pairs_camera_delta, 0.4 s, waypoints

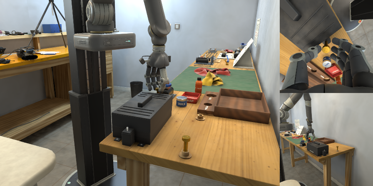R 90 -29 1105, 0 95 30, -43 -27 86, 31, tips 0 -28 176, 30 26 178, 0 26 178, -30 26 178. Base. Camera 440, 0 -95 -30

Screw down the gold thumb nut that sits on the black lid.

position x=+0 y=-1 z=+0 rotation rx=-0.1 ry=-23.6 rz=-7.5 thumb thumb_x=+0 thumb_y=-1 thumb_z=+0 middle middle_x=+0 middle_y=+0 middle_z=+0 ring ring_x=+0 ring_y=+0 ring_z=+0 | base forward=+0 left=+0 turn_left=+0.0
